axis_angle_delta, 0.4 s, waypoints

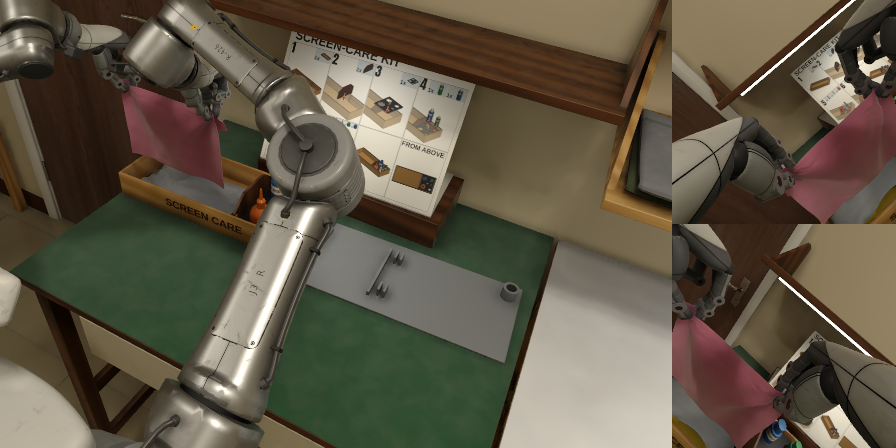R 695 103 276, 24 -2 -97, 96 12 24, 0, tips 18 45 133, 25 59 135, 7 58 135, -11 46 60. L 702 295 277, 24 -1 -97, -95 19 -23, 0, tips 18 -44 133, 26 -59 135, 7 -58 134, -11 -47 60. Base. Camera -63 -428 800, 72 24 -65, 39 -92 9

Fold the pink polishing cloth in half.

right position: 4.5 -0.2 -0.8; rotation: 0.33 -0.94 0.08 0.4; thumb: 0.1 1.0 -0.4; index: -0.1 -0.7 -0.3; middle: 0.0 -0.5 -0.3; ring: 0.0 0.0 0.1
left position: 4.5 -0.2 -0.9; rotation: 0.01 -0.97 0.24 0.4; thumb: 0.1 -1.0 -0.4; index: -0.2 0.5 -0.2; middle: -0.1 0.3 -0.1; ring: 0.0 0.0 0.0
base: 0.0 0.0 0.0
